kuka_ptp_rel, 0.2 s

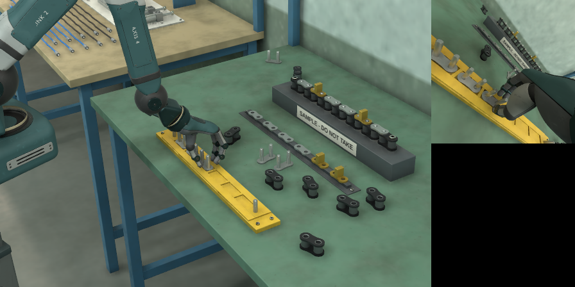R joints 28 40 132 -32 -9, 470 -210 37, 2 -11 -99, 93 -36 6, 23, tips 15 28 124, 21 65 125, 4 66 125. Torso joints 743. Base. Camera -564 -1304 950, 60 62 -50, 70 -72 -5

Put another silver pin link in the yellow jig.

PTP_REL {A1 -0.01, A2 -0.54, A3 0.18, A4 0.36, A5 0.01}
GRIP(22.5)
